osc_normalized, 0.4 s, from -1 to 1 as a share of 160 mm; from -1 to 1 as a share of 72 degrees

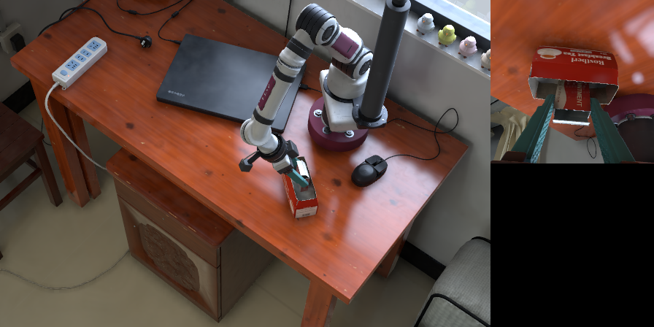R 147 207 106, -50 -5 -86, 10 -100 0, 49. Camera 439 1231 1744, -8 -54 -84, -99 11 2

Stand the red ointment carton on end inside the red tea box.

[-0.035, -0.005, -0.239, 0.000, 0.000, 0.000, -0.13]
